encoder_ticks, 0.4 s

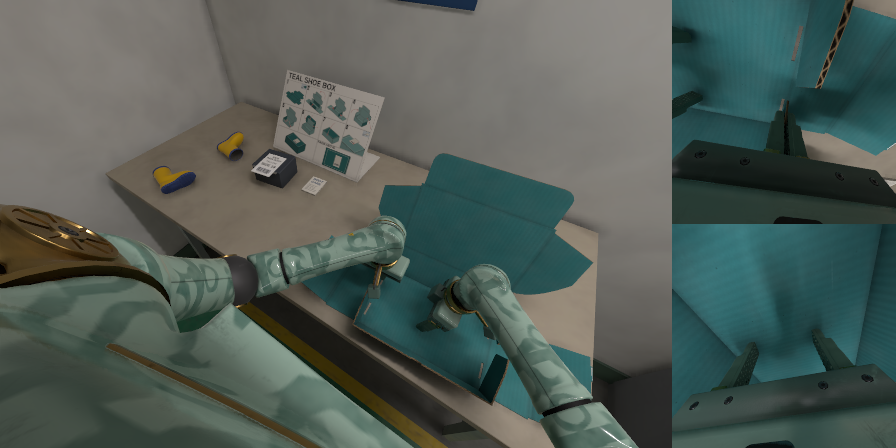R joints 39 3 -55 62 67 -86 -23, 450 4 797, 0 26 -97, -100 0 0, 75. L joints 27 19 -42 91 53 -105 77, 456 148 837, 23 1 -97, -7 100 0, 3. Torso joints 422. Base. Head 35 50. Camera 101 44 1455, 53 37 -76, 57 -82 0
2497,2087,1418,2749,2811,1067,1788,75,2350,2259,1569,3085,2651,854,2923,3,422,0,0,2048,2446,2616

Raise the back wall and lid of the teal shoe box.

2495,2081,1416,2728,2802,1088,1774,75,2330,2264,1559,3091,2623,877,2930,5,422,0,0,2048,2446,2616
